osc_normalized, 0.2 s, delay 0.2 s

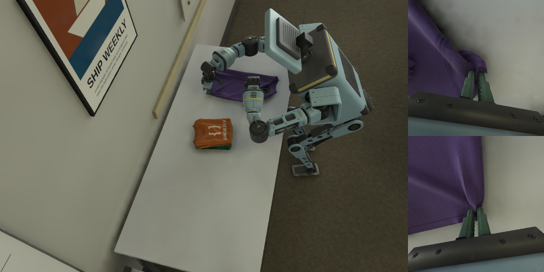R 685 -70 15, 6 -1 -100, 22 98 0, 8. L 421 56 14, 1 0 -100, 23 97 0, 10. Base. Camera 504 1332 1638, 10 -55 -83, -99 -3 -10

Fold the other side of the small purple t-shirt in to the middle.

[-0.003, -0.008, 0.000, 0.000, 0.000, 0.000, 0.91, -0.003, -0.013, 0.000, 0.005, -0.007, 0.000, 1.00, 0.000, 0.000, 0.000]
